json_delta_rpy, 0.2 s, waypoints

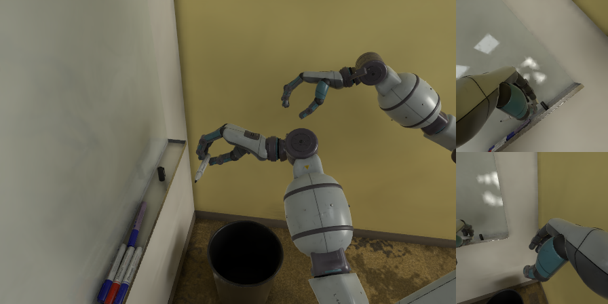R 792 97 836, 6 64 -77, 94 22 25, 45, tips 22 25 153, 30 90 154, 6 91 154. L 774 439 812, 46 54 -71, -60 -41 -69, 12, tips 22 -49 153, 30 -80 155, 5 -81 154. Camera 180 822 1427, 61 -46 -64, -60 -80 0

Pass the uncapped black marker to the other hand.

{"right": {"position": {"x": -0.4, "y": 26.2, "z": 20.1}, "rotation": {"roll": -4.1, "pitch": 2.8, "yaw": 6.9}, "grip": 0.34, "thumb": {"thumb_x": 0.0, "thumb_y": 5.0, "thumb_z": 0.0}, "index": {"index_x": 0.0, "index_y": -3.0, "index_z": 0.0}, "middle": {"middle_x": 0.0, "middle_y": -2.0, "middle_z": 0.0}}, "left": {"position": {"x": -3.0, "y": -36.4, "z": -6.6}, "rotation": {"roll": 9.0, "pitch": -4.6, "yaw": -2.4}, "grip": 0.00, "thumb": {"thumb_x": 0.9, "thumb_y": -8.6, "thumb_z": -2.8}, "index": {"index_x": -0.2, "index_y": 7.2, "index_z": -1.9}, "middle": {"middle_x": 0.2, "middle_y": 3.6, "middle_z": -1.3}}}
